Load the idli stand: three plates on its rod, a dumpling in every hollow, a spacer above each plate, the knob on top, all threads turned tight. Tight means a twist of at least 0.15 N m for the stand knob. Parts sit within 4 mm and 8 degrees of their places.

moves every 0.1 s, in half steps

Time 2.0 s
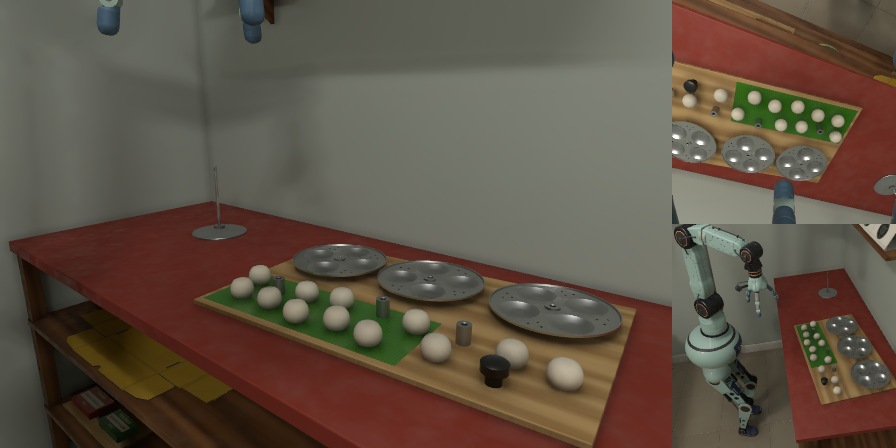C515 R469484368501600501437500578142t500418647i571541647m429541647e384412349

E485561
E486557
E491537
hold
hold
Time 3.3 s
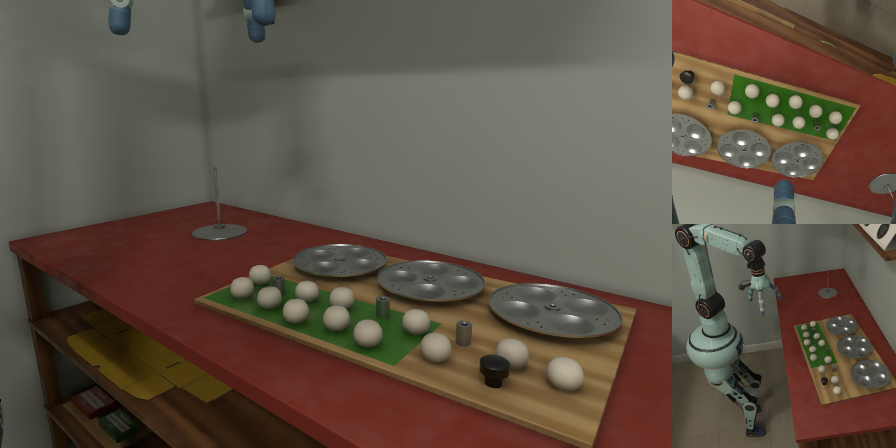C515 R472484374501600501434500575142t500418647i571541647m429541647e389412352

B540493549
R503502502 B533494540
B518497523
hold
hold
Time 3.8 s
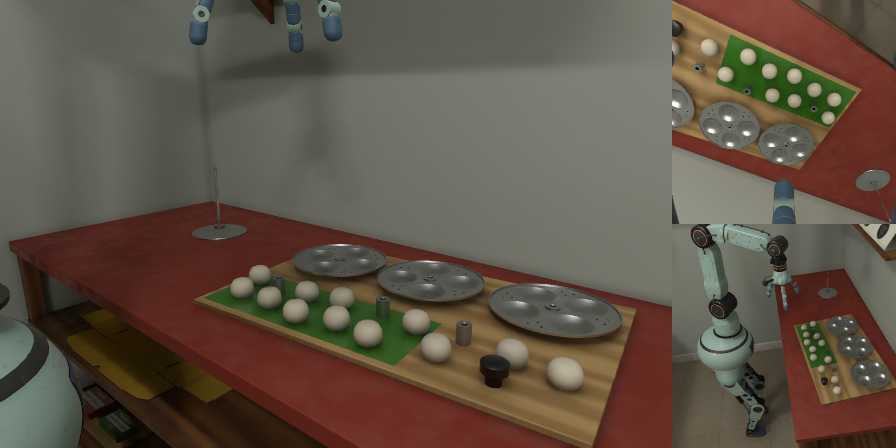C515 R482485393500600500425500566142t500418647i571541647m429541647e401412360

hold
hold
hold
hold
hold
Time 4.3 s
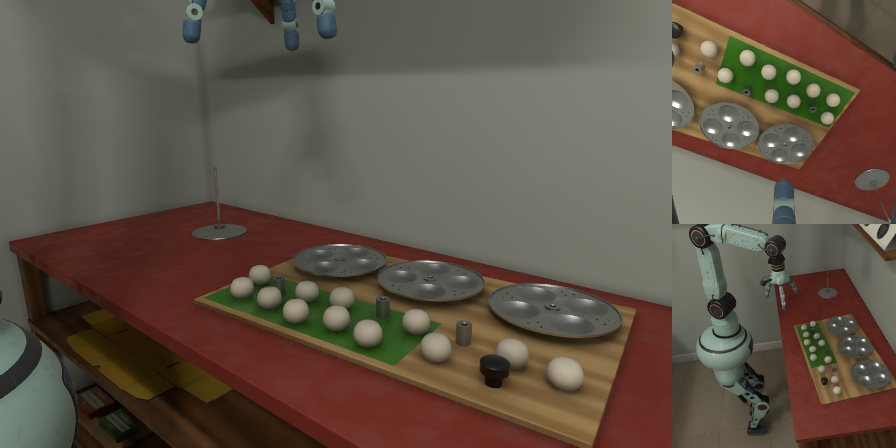C515 R481484392500600501425500567142t500418647i571541647m429541647e400412359

hold
hold
hold
hold
hold
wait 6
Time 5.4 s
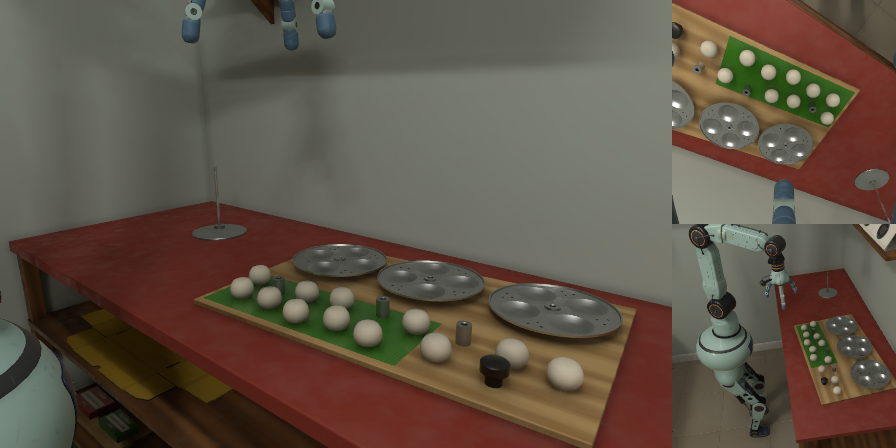C515 R481484392500600501425500567142t500418647i571541647m429541647e400412359

R499502504500502500500t500501500i499500500m501500500
R490508531503510500500t500512500i490494500m510494500
R480516559506518499500
R474522579508526499500t500511500i491495500m509495500
R471526593510532500500t500507499i491495499m509495499
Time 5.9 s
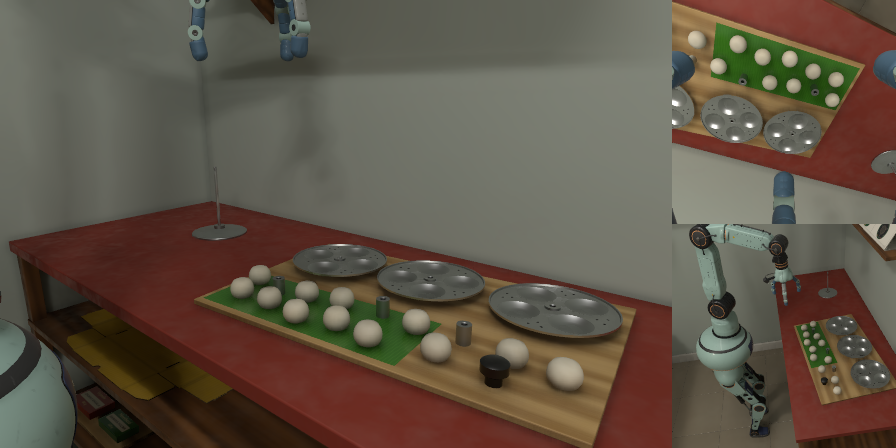C515 R476488406501600505437497578123t500431647i560535647m440535647e401412359

R470528597512534502500t500506500i491495500m509495500
R470526597512534502500t500505500i491495500m509495500
R470526597513536503500t500506500i490494500m510494500
R469526596513536503500t500507500i490494500m510494500
R469528598513536503500t500508500i490494500m510494500
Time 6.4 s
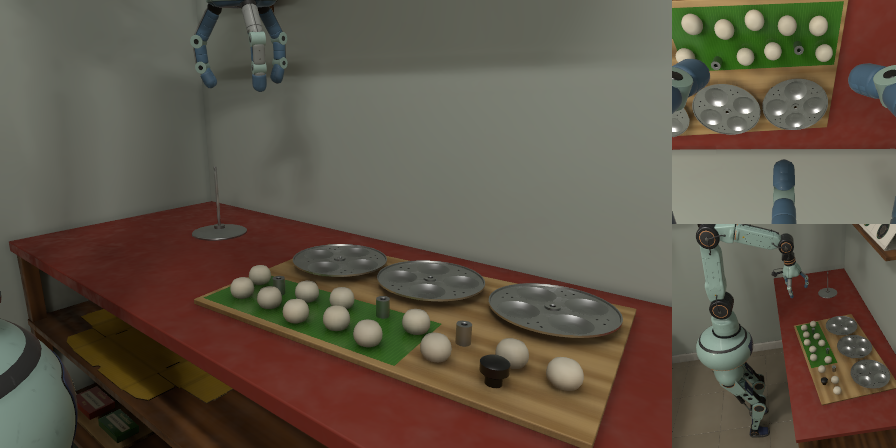C515 R467495432502599514466488593094t500441647i546526647m454526647e406413363

R469528598515534504500t500508500i490494499m510494499
R470526597513534506500t500508500i490494495m510494495
R470526597513536506500t500508500i496498499m504498499
R470528597513534506500t500508500i496498496m504498496
R469526598514534509500t500511495
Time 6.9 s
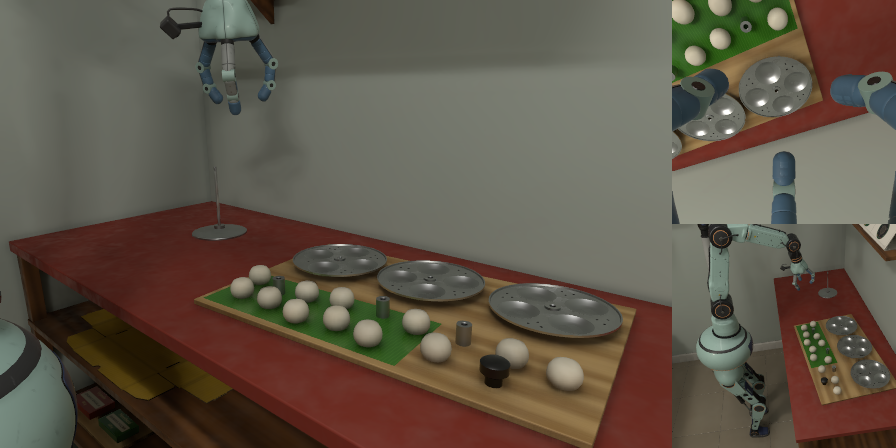C515 R458503459503597523498477597070t500453647i536521644m464521644e412415373

R469526598514534509500t500507499i489493496m511493496
R470526597514534509500t500503498i500500499m500500499
R470528597514534509500t500506499i494496498m506496498
R470528597515534510500t500502497i504503501m496503501
R472528598515532510500
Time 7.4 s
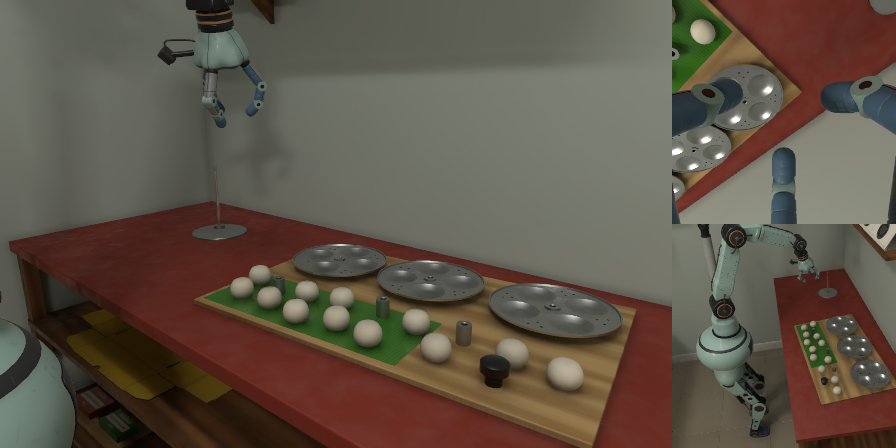C515 R449510486504595532531468589058t500462643i531518641m469518641e416420388

R472526598514532511500
R470526597514532511500
R469528598514534511500
R470528597514534511500
R472526598516532513500
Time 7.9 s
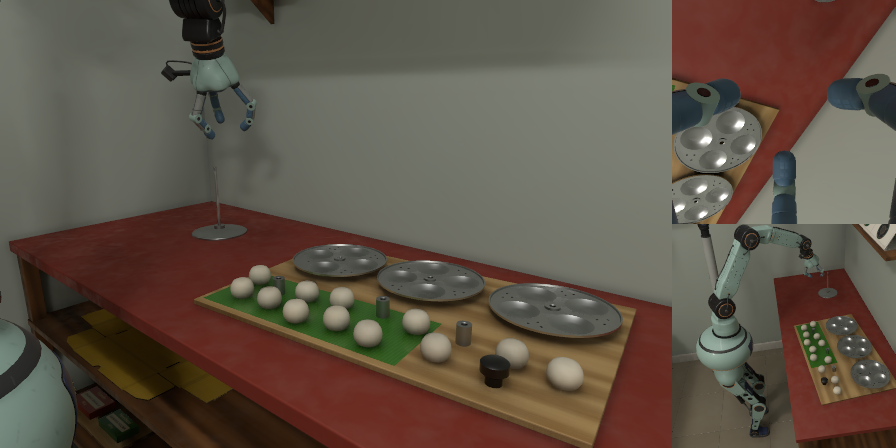C515 R440517512505591541561465571063t500460642i534520642m466520642e417429406

R472526598514530514500
R472528598514532514500
R470528600514532514500
R469528598516530515500
R472528598515530517500
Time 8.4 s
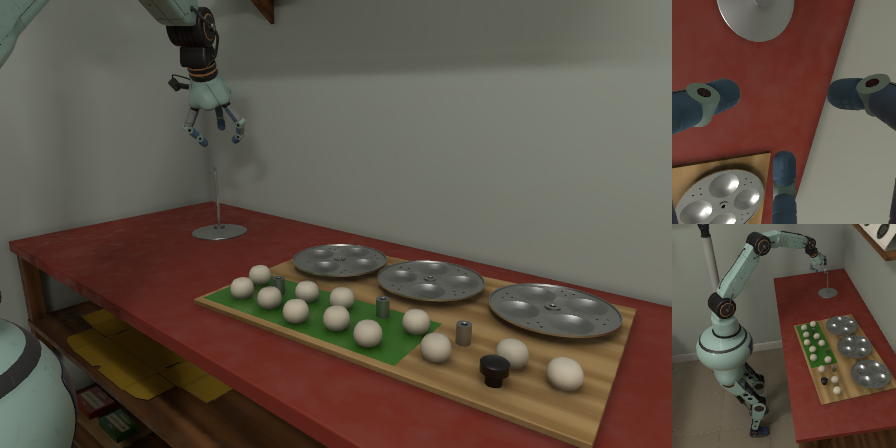C515 R431524539505587550583469546063t500460642i534520642m466520642e415443423

R472528598515530517500
R472530598515530517500
R473528597515530517500
R476524586513524513500
R480520569511518509500
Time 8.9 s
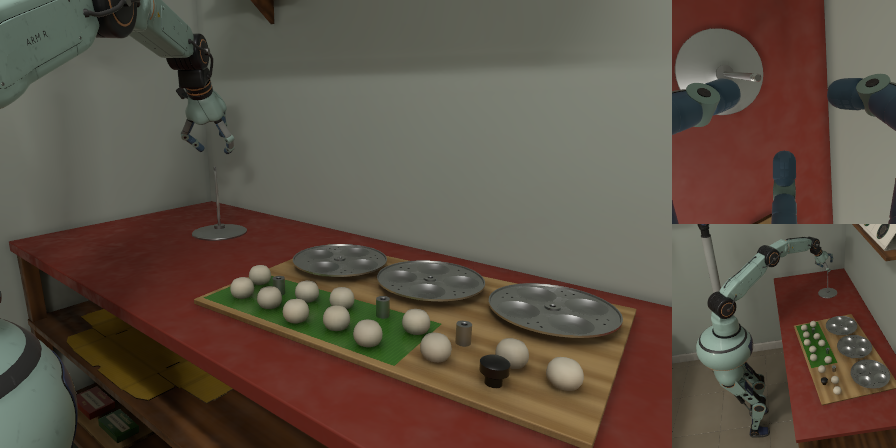C515 R423531563506582557595479521063t500460642i534520642m466520642e411468440

R490512541508510506500
hold
hold
hold
R496516502500500500500t500502498i496497493m504497493
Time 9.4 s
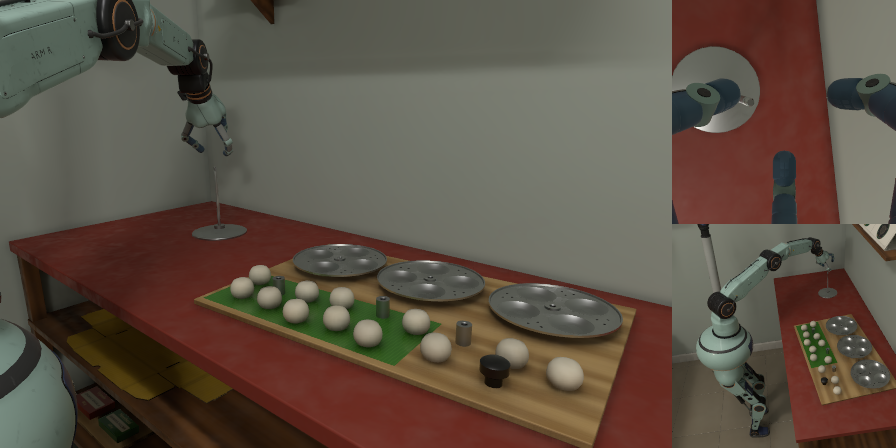C515 R422532566506581558596480517063t500460642i534520642m466520642e410476443

R491532505t500509494i490494490m510494490
R491544505497500500500t500512491
R492546504i495497496m504497496
R495546503i497498499m503498499
R496546502t500502499i498499500
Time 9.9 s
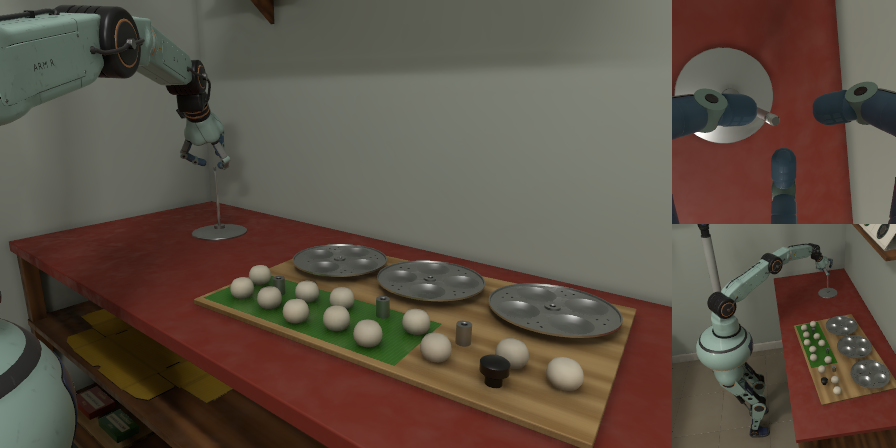C515 R420544568506582557596481518040t500473633i524514633m475514633e409482445

R499546502t500499502i498499499m502499499
R500548500t500496503i494497498m506497498
R500544500t500502499i499500500m501500500
R500538500t500502498
R500528500t500503498i502501501
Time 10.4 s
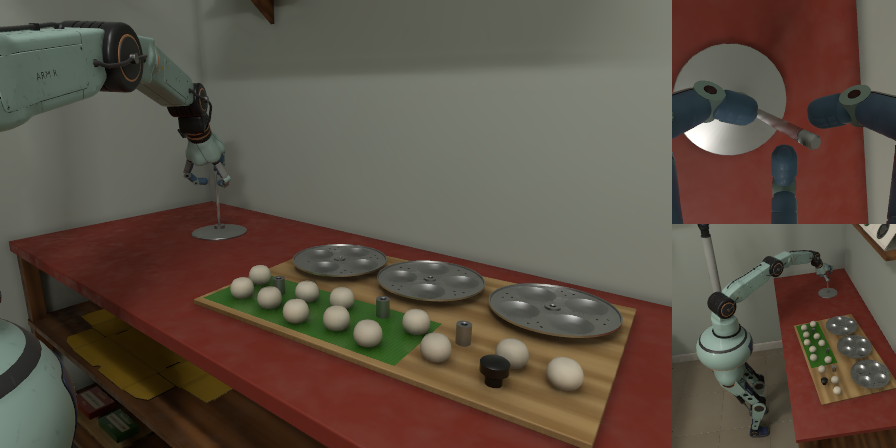C515 R419556568506582557596481518035t500473633i522513632m478513632e409487447

R500520500
R500512500
R500504500499500502500
hold
Rt500505500i496497500m504497500
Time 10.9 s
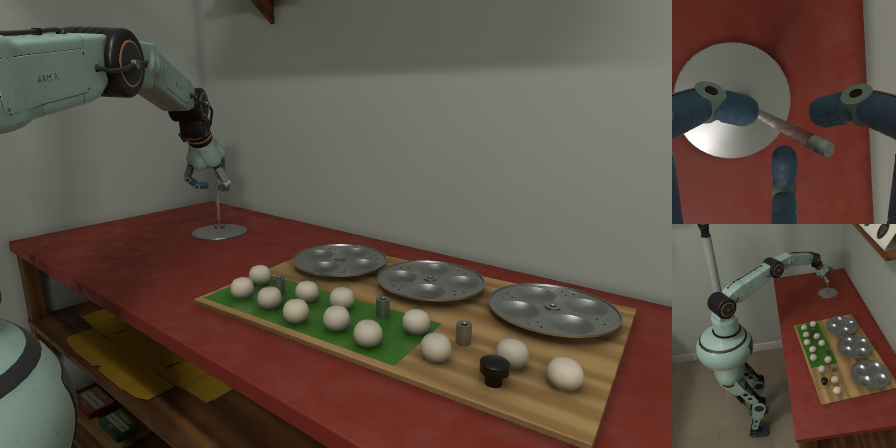C515 R419558568505582557597481518036t500474633i522513632m478513632e409489447

hold
Rt500505500
Rt500504500i496498500m504498500
Rt500503500i496498500m504498500
Rt500503500i496498500m504498500
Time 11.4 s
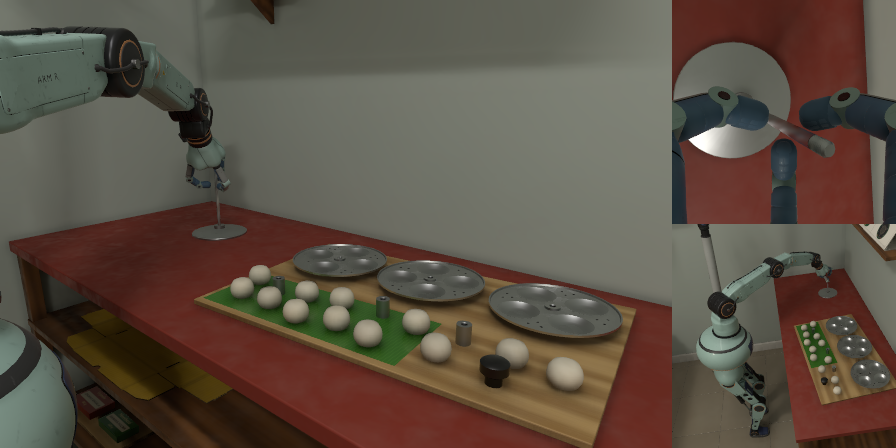C515 R419558568505582557597481518022t500481633i516509633m484509633e409489447

Rt500504500i496498500m504498500
Rt500504500i496498500m504498500
Rt500504500i496498500m504498500
Rt500504500i500500499m504497500
Rt500505500i500500499m504497500
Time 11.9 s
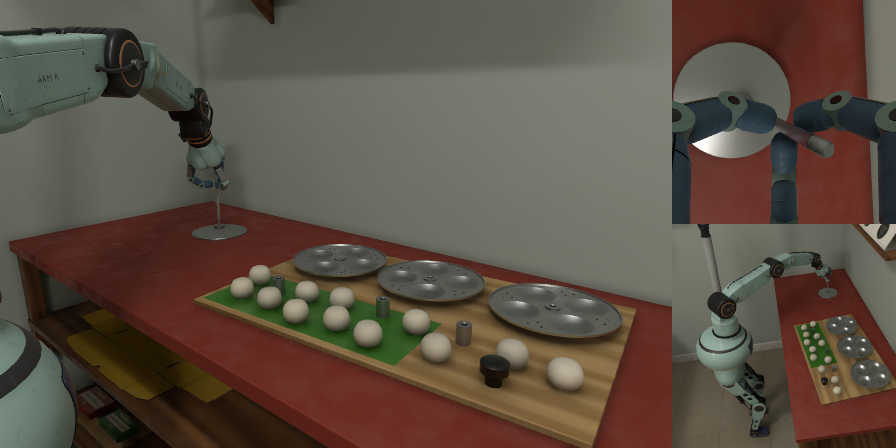C515 R419558568505582557597481518012t500486633i514508633m489506633e409489447

Rt500505500m504497500
Rt500505500m501500500
Rt500505500
Rt500501499m501499499
Rt500502498i496498498m505497497
Rt500504496i493495495m509494494
hold
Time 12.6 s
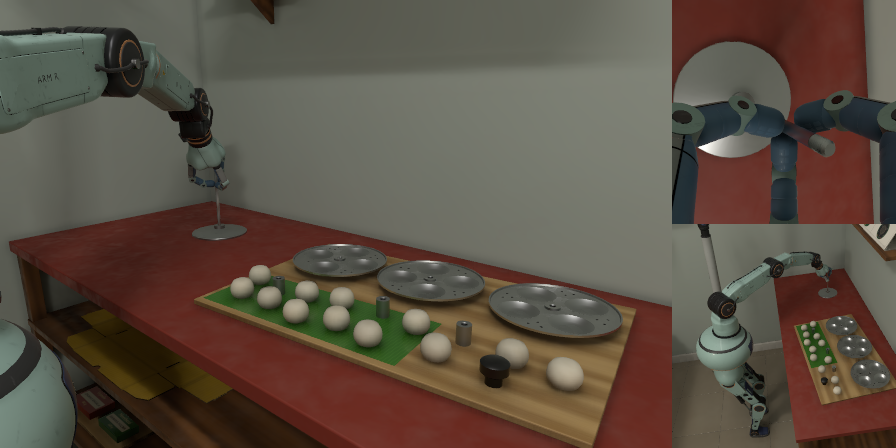C515 R419558568505582557597481518008t500491633i513508632m490506633e409489447

Ri494496496
R500500500i494497496
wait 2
R498500480497500500500
R496500458494500501500
R496498442492500501500i490495493m506496496
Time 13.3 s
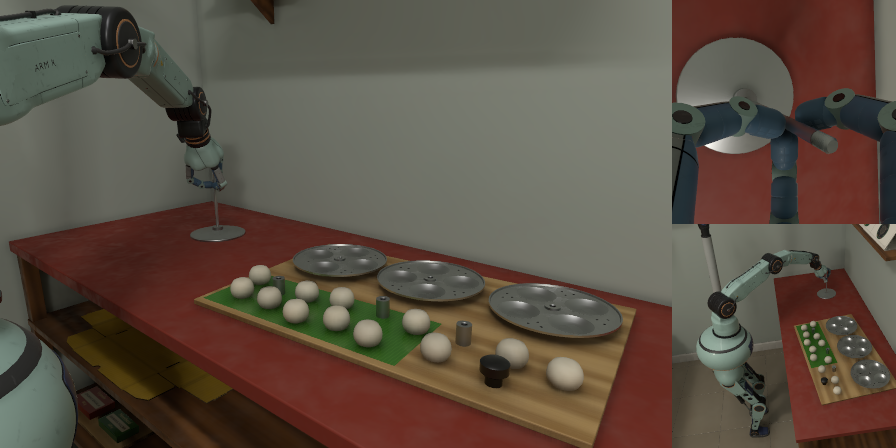C515 R419558562505584554597482518007t500492632i515508633m492505632e410482445

R496498435492500501500i490496494m505497497
R496498435492500501500i491496494m504497497
R496500435489500501500
R496500435489500501500t500503498
R495500434489500501500
